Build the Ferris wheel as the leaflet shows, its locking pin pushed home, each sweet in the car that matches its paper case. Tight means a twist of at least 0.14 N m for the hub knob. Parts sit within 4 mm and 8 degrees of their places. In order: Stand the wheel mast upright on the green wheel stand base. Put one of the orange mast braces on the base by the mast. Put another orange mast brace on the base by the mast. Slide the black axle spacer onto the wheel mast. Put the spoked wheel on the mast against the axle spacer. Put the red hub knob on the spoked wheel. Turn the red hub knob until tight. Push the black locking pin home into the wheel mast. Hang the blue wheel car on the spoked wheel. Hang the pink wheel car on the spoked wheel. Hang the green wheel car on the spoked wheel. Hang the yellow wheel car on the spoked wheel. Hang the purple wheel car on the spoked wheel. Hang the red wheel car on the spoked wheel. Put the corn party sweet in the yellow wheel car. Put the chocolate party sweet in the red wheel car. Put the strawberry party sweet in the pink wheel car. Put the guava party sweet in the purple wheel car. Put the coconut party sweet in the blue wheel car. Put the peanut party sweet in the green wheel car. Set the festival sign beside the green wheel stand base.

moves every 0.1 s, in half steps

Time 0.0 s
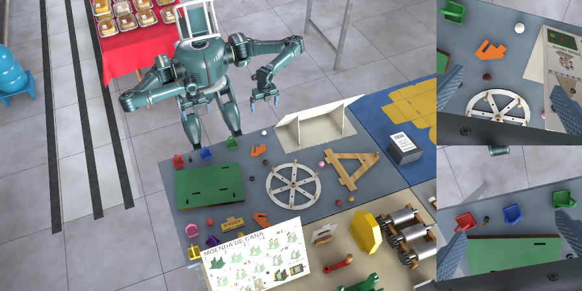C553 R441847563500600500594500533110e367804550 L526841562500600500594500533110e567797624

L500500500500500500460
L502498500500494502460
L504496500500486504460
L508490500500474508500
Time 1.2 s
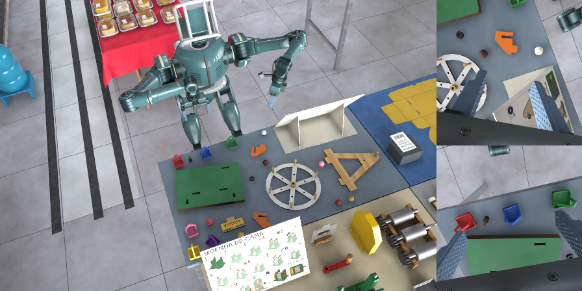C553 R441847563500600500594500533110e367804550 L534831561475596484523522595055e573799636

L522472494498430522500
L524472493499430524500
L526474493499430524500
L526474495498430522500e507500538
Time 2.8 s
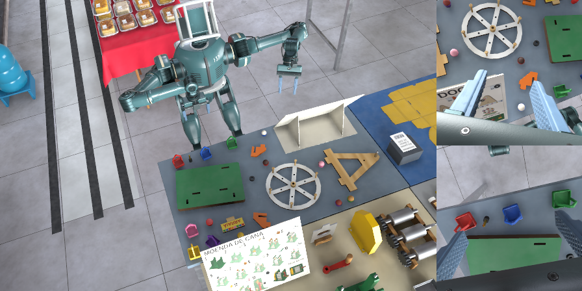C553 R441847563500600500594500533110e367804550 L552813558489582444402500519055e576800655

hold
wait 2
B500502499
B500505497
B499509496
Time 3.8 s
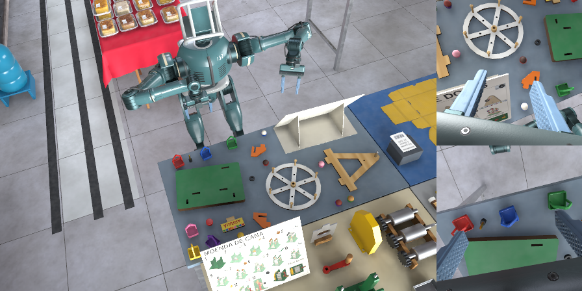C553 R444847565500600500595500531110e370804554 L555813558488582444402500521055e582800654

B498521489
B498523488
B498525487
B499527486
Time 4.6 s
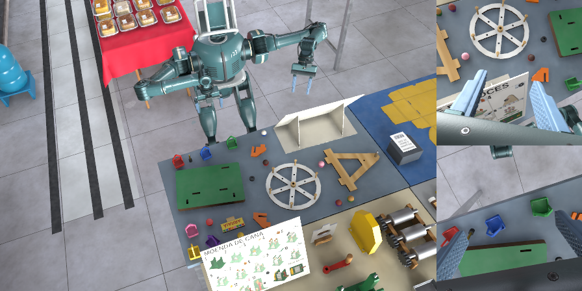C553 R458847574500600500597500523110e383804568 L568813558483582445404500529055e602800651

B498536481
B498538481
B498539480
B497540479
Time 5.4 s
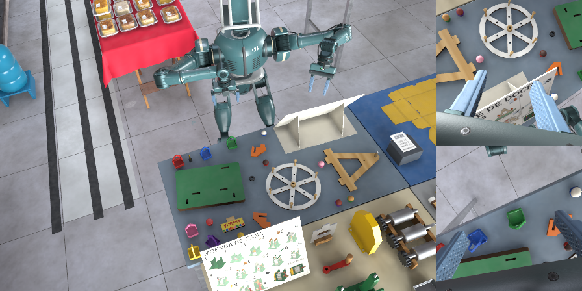C553 R480847584500600500599500511110e405804587 L587813555477582448409500540055e632800644

B498542478
B497542478
B497541478
B497542478
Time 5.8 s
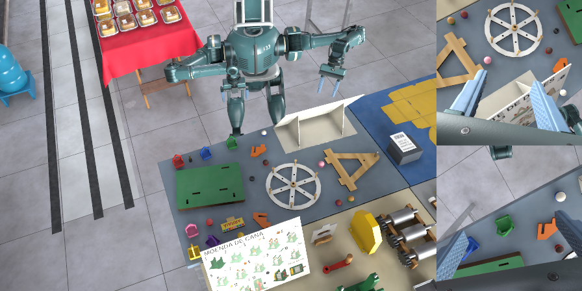C553 R491847588500600500600500505110e417804596 L596813552473582449411500546055e647800638

B498541479
B498541479
B498539479
B498538480
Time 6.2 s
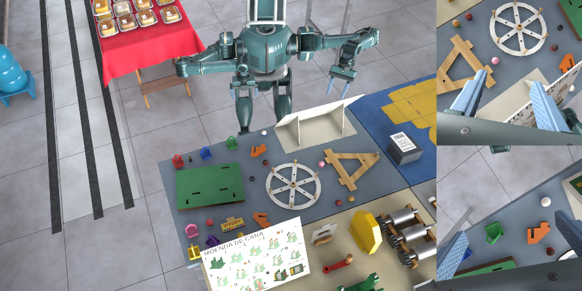C553 R503847591500600500600500499110e429804604 L606813549470582451414500552055e662800632

B498537481
B497537481
B497535482
B498533482
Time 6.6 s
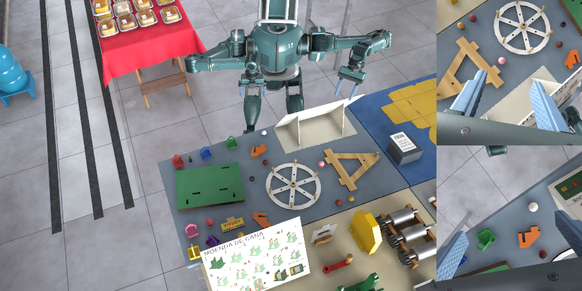C553 R514847594500600500600500493110e441804611 L614813546468582453417500556055e675800625

B498531483
B498529485
B498528486
B499525487
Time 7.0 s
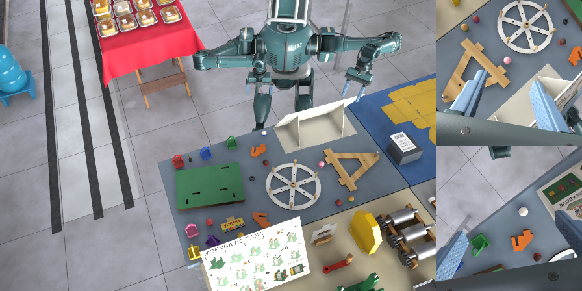C553 R523847595500600500599500489110e451804616 L621813543465582454420500560055e685800620

B499523488
B499521489
B498519490
B498516491
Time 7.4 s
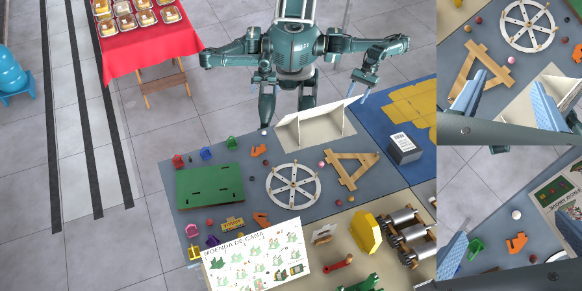C553 R529847596500600500599500485110e458804619 L626813541464582455422500563055e692800615

B499514493
B500511494
B500508496
B499505497
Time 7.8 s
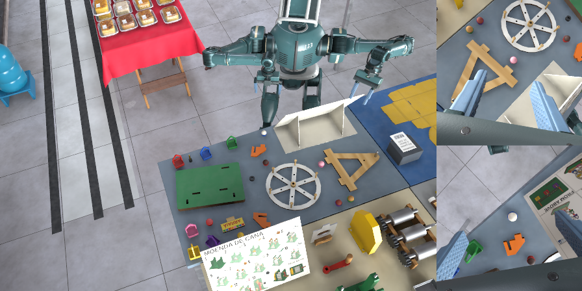C553 R533847596500600500599500484110e462804621 L628814539463582456423500564055e696800612

B499503498
hold
hold
hold
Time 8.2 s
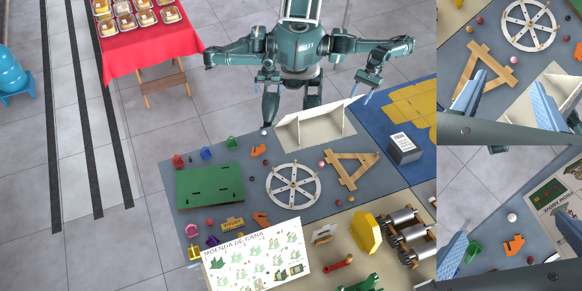C553 R533847597500600500599500483110e462804621 L628813539463582456423500564055e696800612

hold
hold
L502510498504494502500
L504522496510484504500
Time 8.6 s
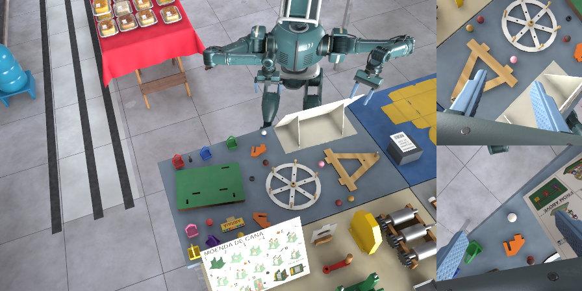C553 R533847597500600500599500483110e462804621 L628815539464582457422498562055e696800612

L508540494516472506500
L510556494522462510500
L514570492528450511500
L516580490534444513500
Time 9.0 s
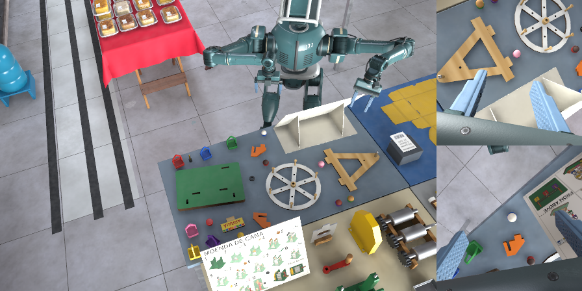C553 R533847597500600500599500483110e462804621 L631827538470587461408483534055e696802611

L516586488536440515500
L516588490536438515500e494508486
L514586490534438513500e492508484
L514584490534440513500e492508484
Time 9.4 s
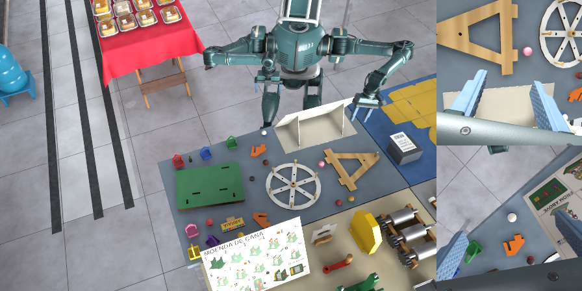C553 R533847597500600500599500483110e462804621 L634845535475593473406470486055e695804608

L514586490536438515500
L514582490536438515500
L512584492536440515500
L512586490534438515500
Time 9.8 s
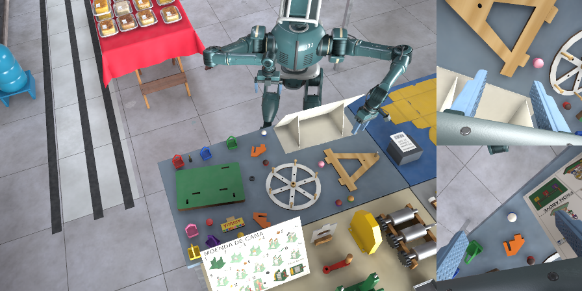C553 R533847597500600500599500483110e462804621 L637863533473595486426471440055e693807604

L512584490534438513500
L510582490536440513500
L510584490536440515500e481520474
L510580490534440515500
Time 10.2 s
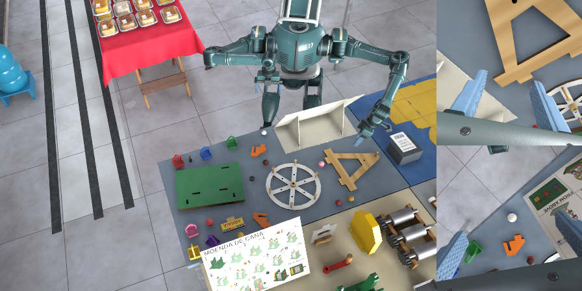C553 R533847597500600500599500483110e462804621 L639880531466594498462485409055e689812599

L510570490530448511500
L506558492524458509500
L504540494516470508500
L502526496512480506500
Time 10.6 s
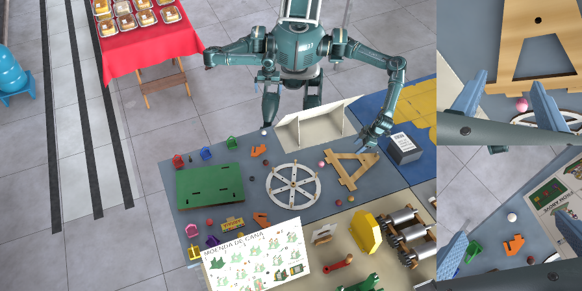C553 R533847597500600500599500483110e462804621 L640891530460592503489498401055e687817595

L502512498506490502500
hold
hold
hold
L496514500
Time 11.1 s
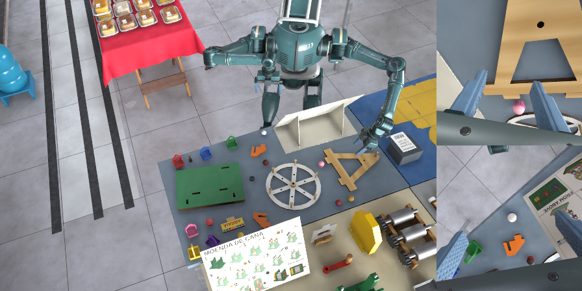C553 R533847597500600500599500483110e462804621 L640892529460591503492500400055e686818594

L494530502
L490548504498498500500
L488556506
L486550504
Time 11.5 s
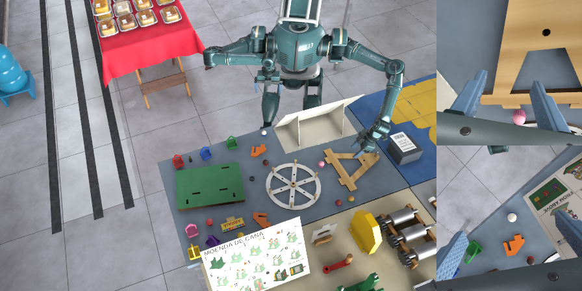C553 R533847597500600500599500483110e462804621 L638901530460591502493500400055e685821593

L488540502
L488530500
L490526502500498500500
L494514500
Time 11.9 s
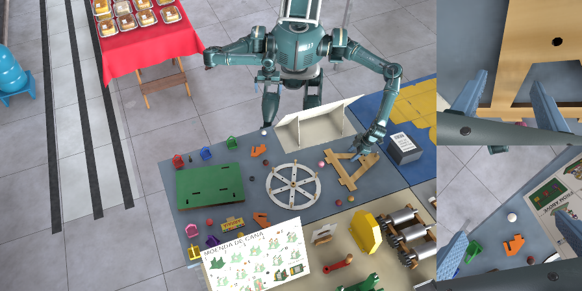C553 R533847597500600500599500483110e462804621 L636908530460591502494499400055e683824591

hold
hold
L500500500500500500460
L500500500500500500460
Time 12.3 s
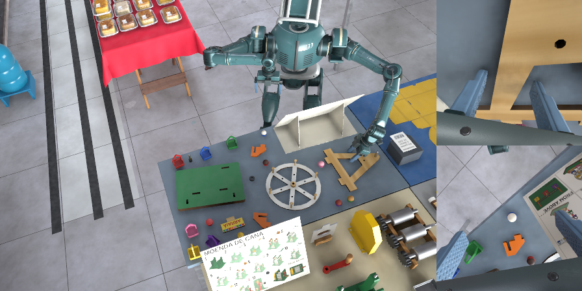C553 R533847597500600500599500483110e462804621 L636908530460591502494499400050e683824591

L500500500500500500460
L500500500500500500460
L500500500500500500463
hold
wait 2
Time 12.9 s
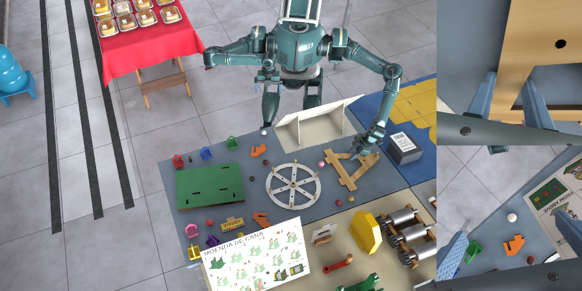C553 R533847597500600500599500483110e462804621 L636908530460591502494499400033e683824591

L500486500
L502468498500502498500
L504446494498504494500
L506430488496508488500
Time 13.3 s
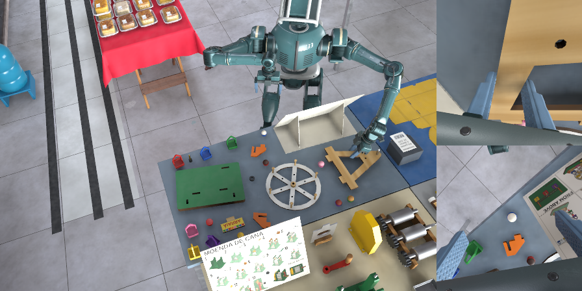C553 R533847597500600500599500483110e462804621 L636901530462593502492499400033e684821592

L515418474491514472500
L521408460487522456500
L527400447483528444500
L531398443481530440500
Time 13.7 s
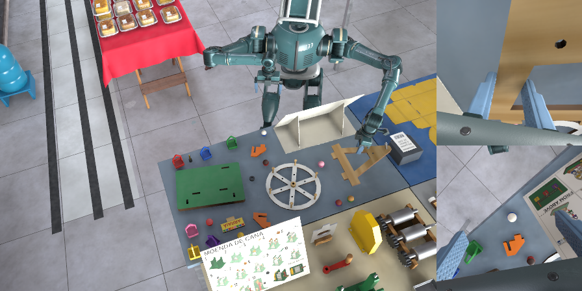C553 R533847597500600500599500483110e462804621 L641882521494600497475496403033e678810589

L533396441479532438500e449452477
L531396441481532440500e452464481
L527406445483528448500
L521422456485522456500
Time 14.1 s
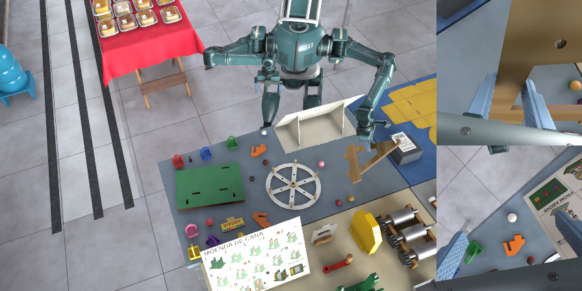C553 R533847597500600500599500483110e462804621 L647862510530594483454499411033e668801585

L515444470489516468500
L510464480494510480500
L506482490496506490500
hold
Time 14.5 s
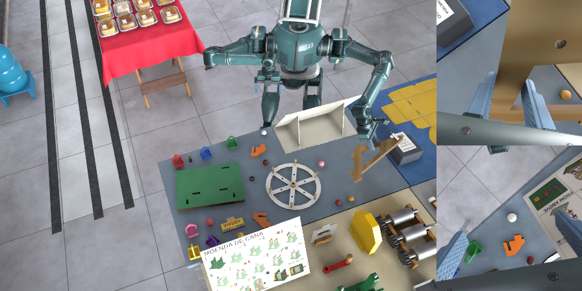C553 R533847597500600500599500483110e462804621 L649856507541588477448502414033e663797584

hold
hold
hold
B502497495
B505492486
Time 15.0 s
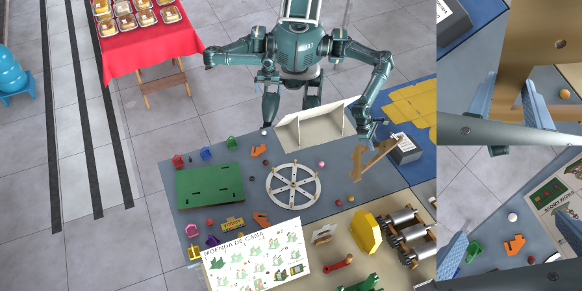C553 R532847597500600500598500482110e462804621 L647856506541588476448501415033e663797583

B508485475
B511479465
B513473456
B515469448
